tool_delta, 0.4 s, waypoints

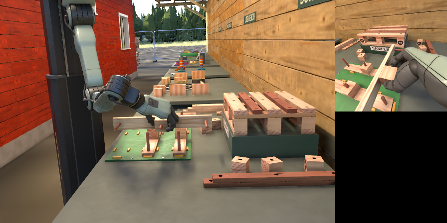R -40 309 1177, 5 77 64, 100 0 -8, 44, tips 18 24 148, 27 87 150, 5 88 150, -16 83 146. Base. Camera 459, -1 22 97, 100 5 0

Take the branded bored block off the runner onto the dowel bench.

R470501534500503500485t502535490i500480495m500487496r501495499 B500500500
